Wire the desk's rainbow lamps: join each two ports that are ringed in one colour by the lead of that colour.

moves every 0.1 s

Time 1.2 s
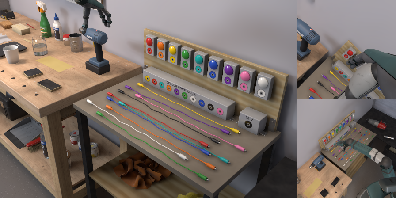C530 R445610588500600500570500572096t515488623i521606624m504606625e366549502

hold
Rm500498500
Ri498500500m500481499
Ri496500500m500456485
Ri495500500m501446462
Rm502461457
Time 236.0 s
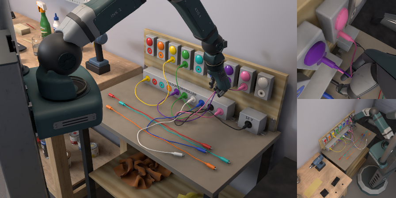C530 R566661547482578560558558442004t515529624i516553626m506544574e504541497

hold
hold
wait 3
Rt501508499i501497499
Rt500504500i500501501
Rt500506500i500499500
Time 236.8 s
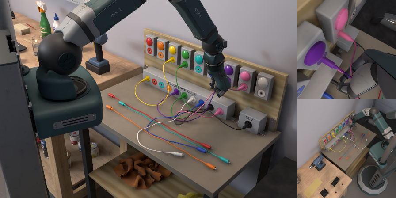C530 R566661547482578560558558442000t515533624i517549625m506544574e504541497

Rt499502501i499502501
Rt500492500i497523500
Ri497527499
Ri498524496
Ri500514496
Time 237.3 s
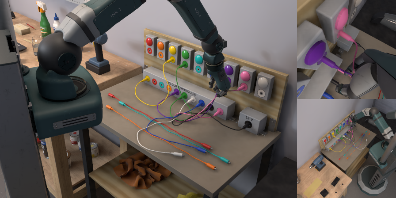C530 R566661547482578560558558442017t515527624i514574624m506544574e504541497

hold
Ri501494502
Ri501489503
hold
Ri500492501
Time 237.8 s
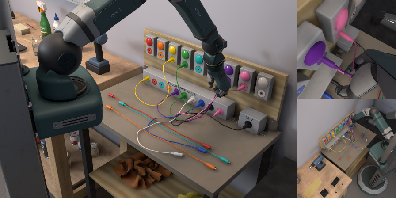C530 R566661547482578560558558442017t515526624i515571625m506544574e504541497

hold
Ri500496500
hold
hold
R505499494
R510498489
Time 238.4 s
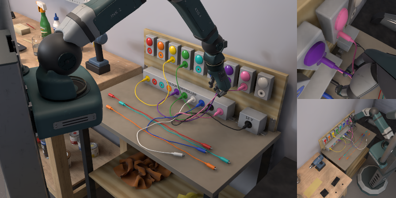C530 R567661546482578560558557442014t515526624i515566625m506544574e504541496

R512495485499500500500i499500500
R511492484499500500500i499501500
R510489484i500502500
R510489484
R511490484499500499500
